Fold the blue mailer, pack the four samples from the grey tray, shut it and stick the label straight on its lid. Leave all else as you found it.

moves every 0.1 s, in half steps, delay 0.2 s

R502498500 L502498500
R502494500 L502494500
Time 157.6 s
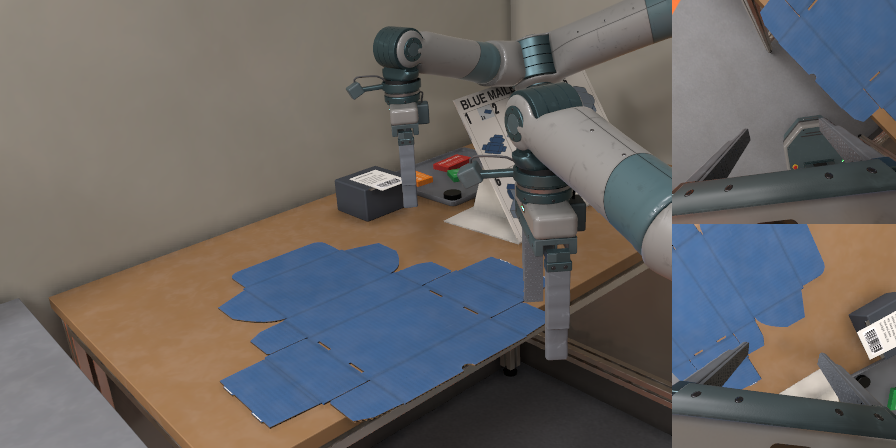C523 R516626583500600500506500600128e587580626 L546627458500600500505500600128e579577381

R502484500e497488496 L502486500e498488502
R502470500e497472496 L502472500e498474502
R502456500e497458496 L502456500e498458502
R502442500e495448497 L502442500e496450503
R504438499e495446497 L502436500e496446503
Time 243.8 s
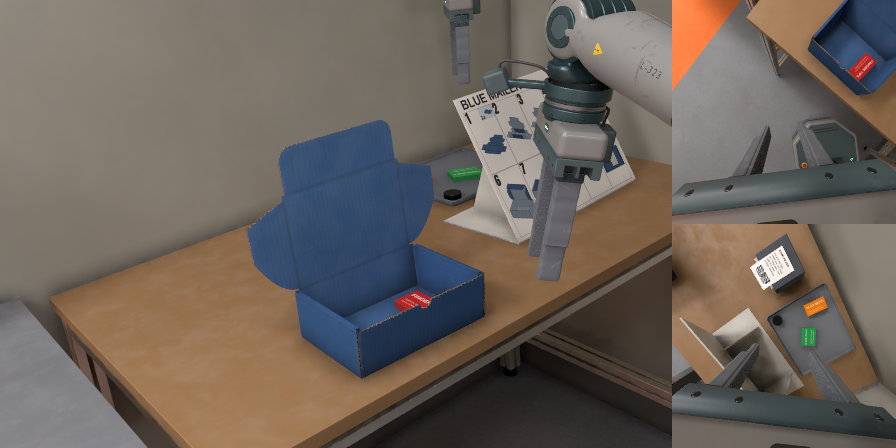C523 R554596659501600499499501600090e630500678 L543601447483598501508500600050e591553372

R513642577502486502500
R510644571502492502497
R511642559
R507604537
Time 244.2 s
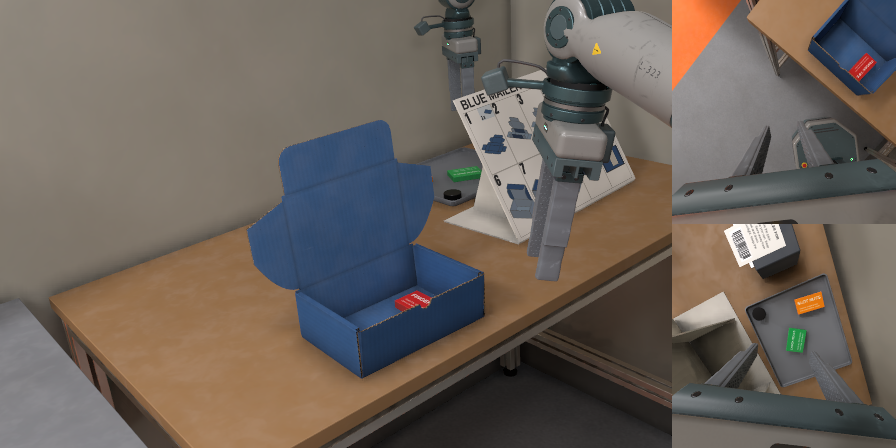C523 R556621673501600499487501599095e626508677 L543601447483598501508500600050e592553372

R504556516
hold
hold
hold
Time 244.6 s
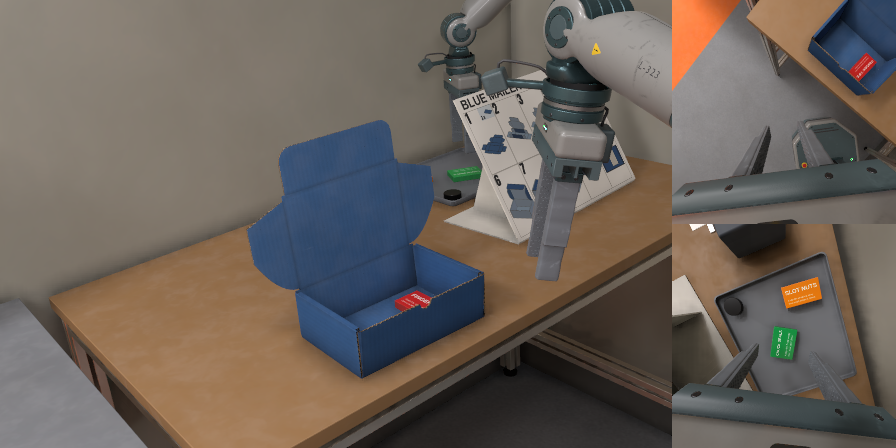C523 R557638680500600499486501599092e622515675 L543601447483598501508500600050e592553372

hold
hold
hold
hold
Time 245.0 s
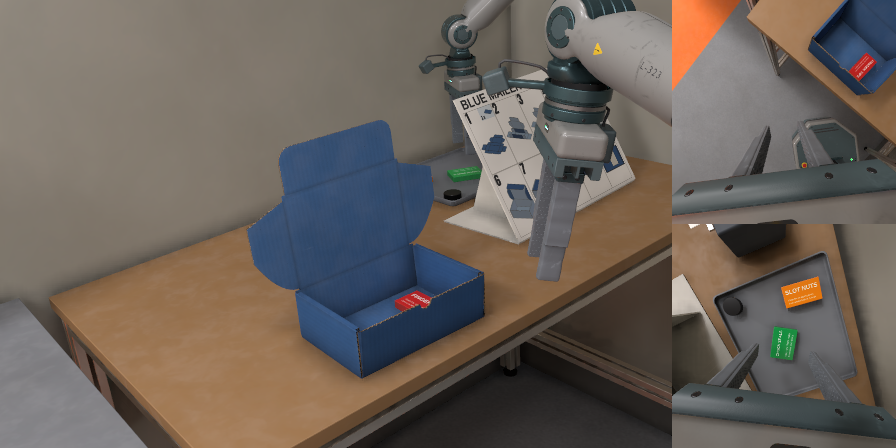C523 R557638680500600500486500599092e622515675 L543601447483598501508500600050e592553372

hold
R499496494
hold
hold
R502498498
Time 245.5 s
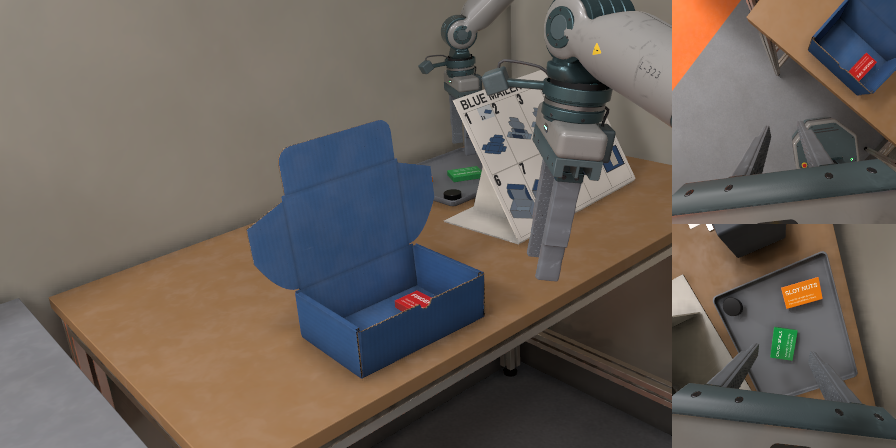C523 R557638680500600500486500599092e622515675 L543601447483598501508500600050e592553372

hold
hold
R504530499500500500485
R504562499
R504576499
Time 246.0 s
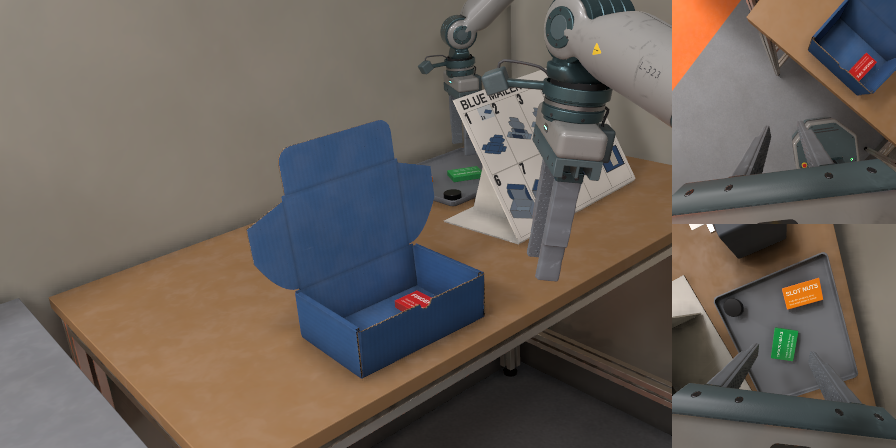C523 R556638679500600500486500599077e622516675 L543601447483598501508500600050e592553372

R504566499
R502550500
R504544497
R502528500
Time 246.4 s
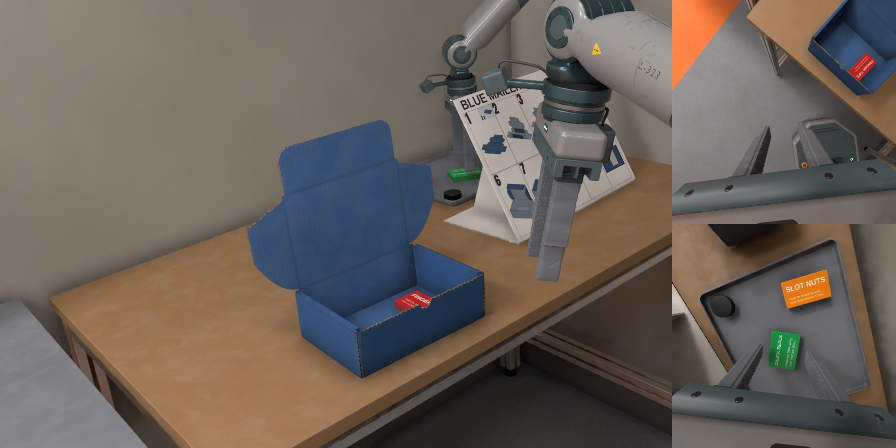C523 R557650680500600499486501599077e618523673 L543601447483598501508500600050e592553372

R502514498
hold
hold
hold
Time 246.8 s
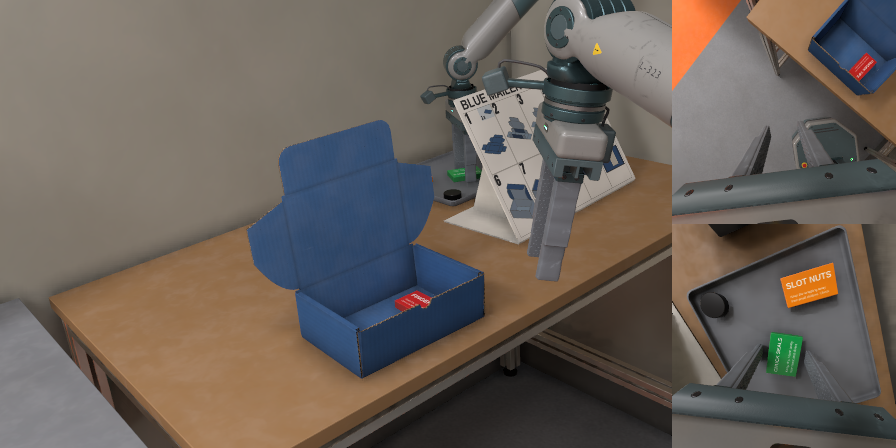C523 R557655679500600500486500599077e616527671 L543601447483598501508500600050e592553372

R502496498500500500460
R502496500500500500460
R502496500500500500460
R502498500502500500490
R502494498502500500490
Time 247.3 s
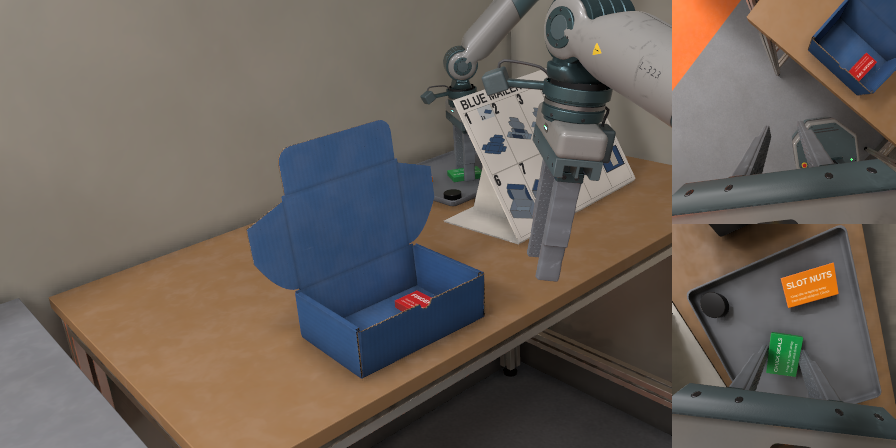C523 R557655679500600500486500599054e616527671 L543601447483598501508500600050e592553372

R502470498500500500490
R502444498
R500424500
R502424498
